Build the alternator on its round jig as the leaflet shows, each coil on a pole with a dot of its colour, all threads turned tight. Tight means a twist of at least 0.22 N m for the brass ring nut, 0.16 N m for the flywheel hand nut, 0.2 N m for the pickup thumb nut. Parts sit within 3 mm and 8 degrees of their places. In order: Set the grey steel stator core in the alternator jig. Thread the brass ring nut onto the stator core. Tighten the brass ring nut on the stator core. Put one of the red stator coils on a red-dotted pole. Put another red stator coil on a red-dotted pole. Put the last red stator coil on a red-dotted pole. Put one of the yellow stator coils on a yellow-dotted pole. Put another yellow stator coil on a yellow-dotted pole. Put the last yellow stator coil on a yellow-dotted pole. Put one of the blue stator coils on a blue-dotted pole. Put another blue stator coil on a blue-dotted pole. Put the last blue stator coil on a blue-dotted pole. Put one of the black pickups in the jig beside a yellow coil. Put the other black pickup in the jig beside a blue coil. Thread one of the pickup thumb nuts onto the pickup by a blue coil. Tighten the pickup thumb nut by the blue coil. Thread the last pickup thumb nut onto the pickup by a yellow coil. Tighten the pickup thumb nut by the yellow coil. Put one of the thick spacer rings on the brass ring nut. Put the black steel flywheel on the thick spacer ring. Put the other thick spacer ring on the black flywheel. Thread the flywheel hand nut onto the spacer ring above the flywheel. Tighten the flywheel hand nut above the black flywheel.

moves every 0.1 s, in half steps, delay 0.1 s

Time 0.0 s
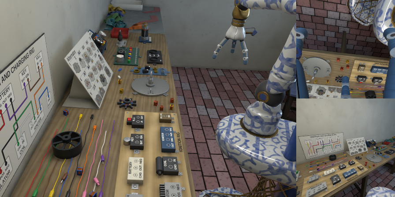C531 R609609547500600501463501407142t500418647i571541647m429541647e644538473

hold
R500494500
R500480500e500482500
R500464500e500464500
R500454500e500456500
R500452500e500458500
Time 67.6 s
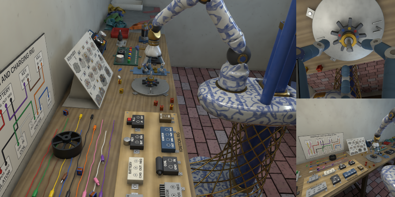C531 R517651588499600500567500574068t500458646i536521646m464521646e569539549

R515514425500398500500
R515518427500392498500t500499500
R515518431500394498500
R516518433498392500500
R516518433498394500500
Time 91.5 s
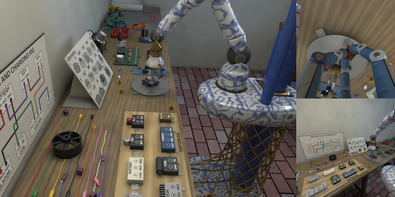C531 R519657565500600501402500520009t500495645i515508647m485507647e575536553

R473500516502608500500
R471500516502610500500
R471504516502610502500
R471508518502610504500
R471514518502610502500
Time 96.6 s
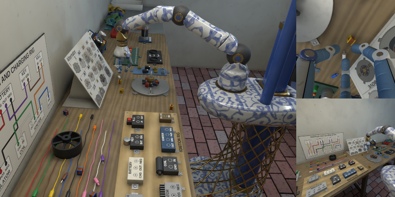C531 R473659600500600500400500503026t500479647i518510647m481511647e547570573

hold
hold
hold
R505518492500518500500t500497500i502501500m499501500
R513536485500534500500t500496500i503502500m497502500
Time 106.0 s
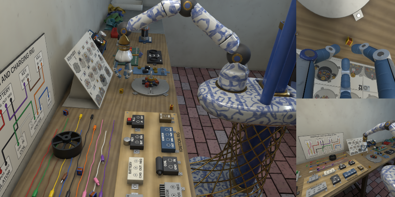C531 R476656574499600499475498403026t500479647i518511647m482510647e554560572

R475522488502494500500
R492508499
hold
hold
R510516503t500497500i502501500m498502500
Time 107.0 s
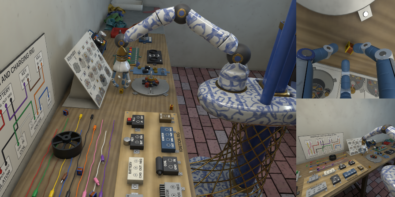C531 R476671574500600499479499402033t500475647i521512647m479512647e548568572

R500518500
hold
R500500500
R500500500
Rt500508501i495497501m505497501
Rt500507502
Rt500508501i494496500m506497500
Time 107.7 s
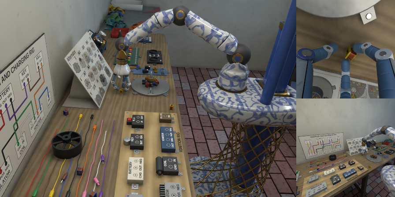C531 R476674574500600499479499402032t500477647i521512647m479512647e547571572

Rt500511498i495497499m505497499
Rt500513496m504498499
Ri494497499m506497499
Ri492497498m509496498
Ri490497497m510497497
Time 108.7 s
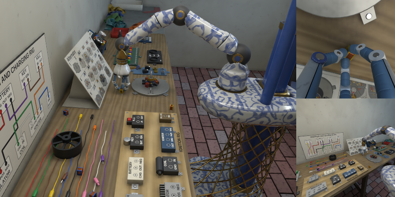C531 R476674574500600499479499402009t500496645i515508648m485508648e547571572

R506478506
R513458515500494500500
R528456534500462500500
R544470551500426498500
R546482557500404498500
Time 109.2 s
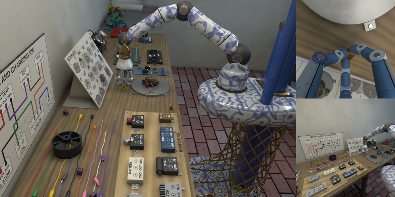C531 R480667579500600499498499400009t500497645i515508647m485509648e551566575

R544490553498398498500
R542494551498396498500
R544494551498396498500
R545496549498404498500
R543504545498418498500
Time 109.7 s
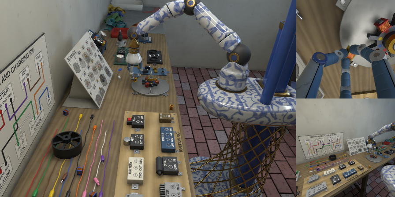C531 R492664593501600499580499440009t500497645i515508647m485509648e562561589

R532520526498450498500
R518532507
R508524497500496498500
hold
R502500500
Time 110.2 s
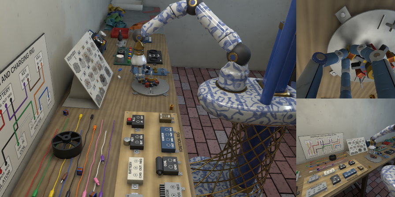C531 R498669597503600499594497467009t500497645i515508647m485509648e566563596

hold
hold
R500498500
R502498498500502498500
R506498498
R508498497
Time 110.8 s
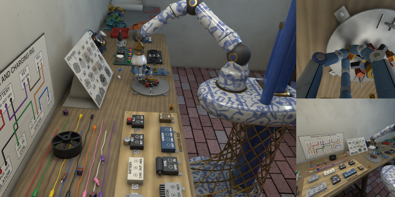C531 R499669597503600499594496466009t500497645i515508647m485509648e566563596

R510498497
R510500495
R510500497
R510500497
hold
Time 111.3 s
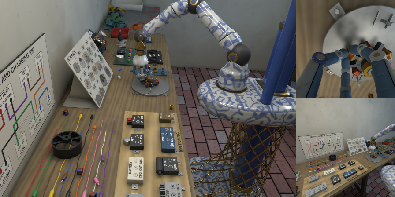C531 R501669597503600499594496466009t500497645i515508647m485509648e567561595

hold
hold
Rt500499500i499500499m501499499
R502498500t500499500i500499500m501500500
R502496500i501500500m499500500
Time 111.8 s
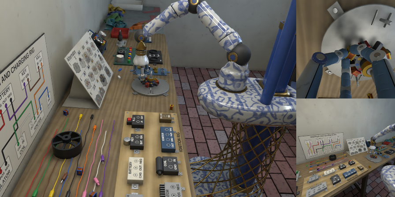C531 R502669596503600499594496466011t500496645i516509647m484509648e567561595

R500494500t500499500i501501500m499501500
R498492500t500498500i501502500m498502500
R496488500500500498500t500497500i502502500
R496488502495500486500t500487501i506504499m495504499
R496492502490500475500t500487501i504502499m497502499
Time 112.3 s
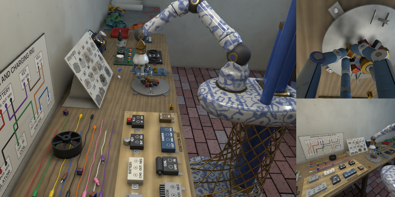C531 R502667596505600498594495466016t500493645i518510648m482511648e568560595

R504498498488500469500t500489501i501501499m500500499
R514502493490500471500i498499500
R518502493495498480500i497499500
R514502497t500499501
R512500497
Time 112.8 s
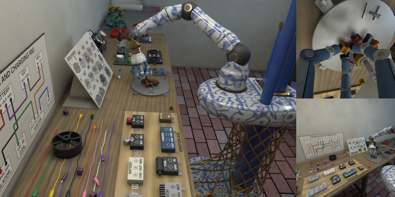C531 R505667595527596490590471468027t500480646i519511647m481511647e560569595

R512500497
R512500495
R512498495
hold
R502494500500502500500
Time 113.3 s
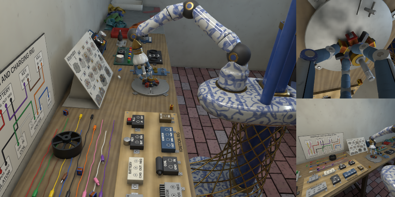C531 R508666594527596490590471468026t500479647i518511647m481511647e562567596

R498472502502510500500
R494444502506522500500
R490416505514546501500
R490404499520570501500
R508414471524590500500
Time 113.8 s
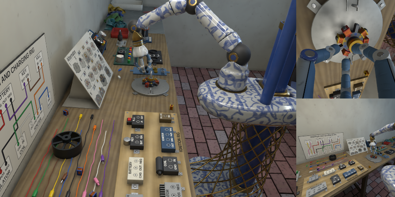C531 R506653595524597491580475445026t500479647i518511647m481511647e565561593

R530438442526604500500
R547476425526610502500
R555510422524610502500
R557526422520610503500
R557528422518612503500
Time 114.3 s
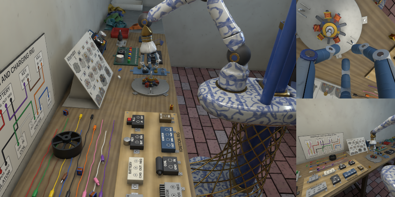C531 R515645578515599494498494400026t500479647i518511647m481511647e575542577

R557528422516612503500
R557530422516612505500
R557530420512610505500
R558530416511610507500
R560532416509606507500
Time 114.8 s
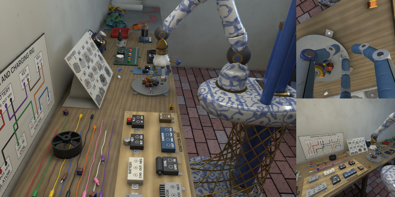C531 R530653556505600497413503451026t500479647i518511647m481511647e583532560

R561532418505596508500
R553526428502578506500
R540520443500556504500
R522512468500530502500
R507504489
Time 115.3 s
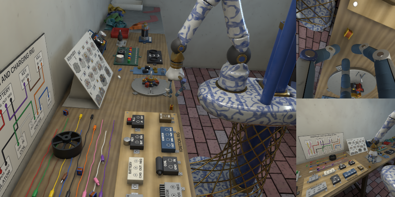C531 R543660537499600500402499520026t500479647i518511647m481511647e588529547

hold
R500500500
R502504498t500497500i502501500m499500500
R505518490500500498500t500496500i504502500m497501500
R507532482500502498500
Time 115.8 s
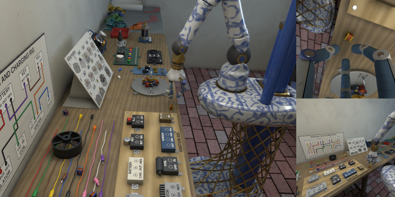C531 R544661536499600500402499521028t500478647i519511647m481511647e588529546

R509544479i502501500
R507548483500502500500
R503542492
R502532498
R500518500
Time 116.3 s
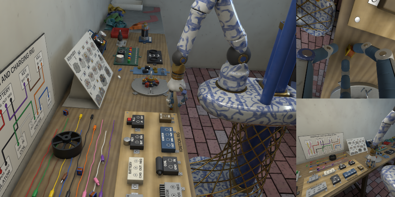C531 R545673532500600500403500523033t500475647i522513647m478512647e578534542

hold
hold
hold
Rt500507501i494497500m506497500
hold
Rt500508501i494496501m507497500
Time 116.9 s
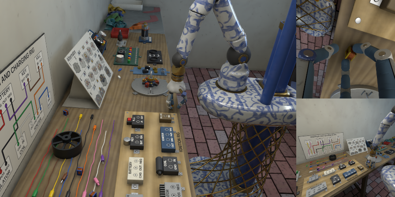C531 R545674532500600500403500523028t500479648i519511647m481511647e575536541

Rt500511498i495497499m505497499
Rt500512497i495497499m505497499
Rt500510497i493496498m507496498
Rt500506498i491496497m509496497
Ri490497496m511497496
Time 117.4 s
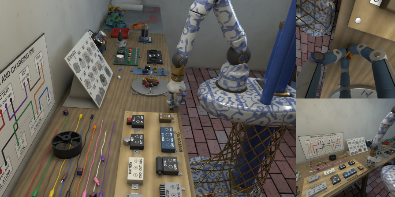C531 R545674532500600500403500523011t500494645i516507648m484507647e575536541

Rt500502499i488498495m512499495
Rt500504499i487499495m513500495
hold
hold
R496476506
R491454515500504500500
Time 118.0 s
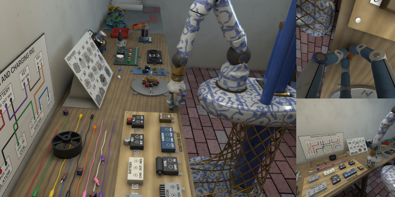C531 R545674532500600500403500523009t500496645i515508648m485508647e575536541

R476446538500518500500
R460450559500538498500
R445452576500556500500
R438454586502570500500
R436456591502578500500
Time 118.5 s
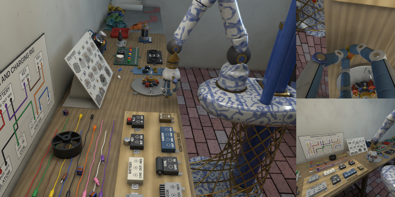C531 R537661545500600500412500547009t500496645i515508648m485508648e584531548

R436464591502580500500
R440486588504578502500
R445514578504570502500
R465548548502554502500e447532518
R488568523502540502500
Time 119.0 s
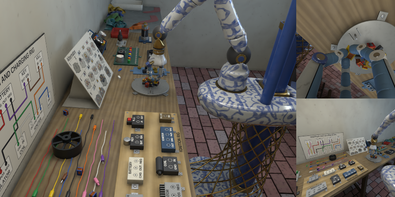C531 R521655568500600501463499593009t500496645i515508648m485509648e577534553

R499564510502522502500
R501548508
R500526506
hold
R500500498
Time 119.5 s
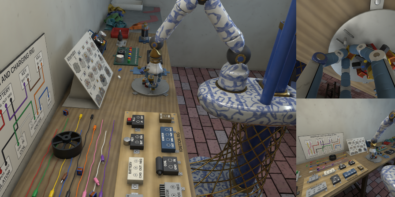C531 R519669573500600501482499598009t500496645i515508648m485509648e567541555

hold
R500500500
R500498504504500502500
R498498506506500502500
R499500508
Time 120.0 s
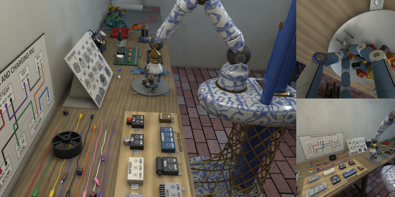C531 R519669573499600503482497598009t500496645i515508648m485509648e567541555

R499500508
R499500510
R499498510
R497500510
R497500508
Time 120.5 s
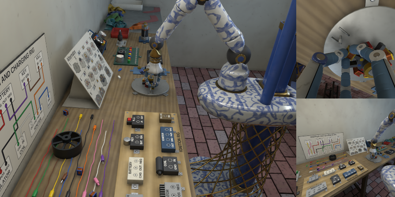C531 R519669575499600504482496598009t500496645i515508648m485509648e567542555

R498500504
R500500502
hold
hold
R500500502t500500499i498500499m501499499
